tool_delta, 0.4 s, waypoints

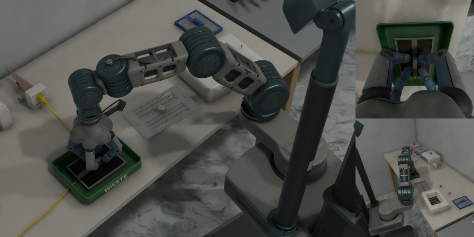R -205 1240 945, 0 100 0, -6 0 -100, 34, tips 0 -27 155, 26 0 155, 0 26 155, -25 0 155. Camera 1290, 1 75 66, 100 -1 0

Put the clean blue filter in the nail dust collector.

R556368463500500542506t500498502i503500502m500504502r496500502
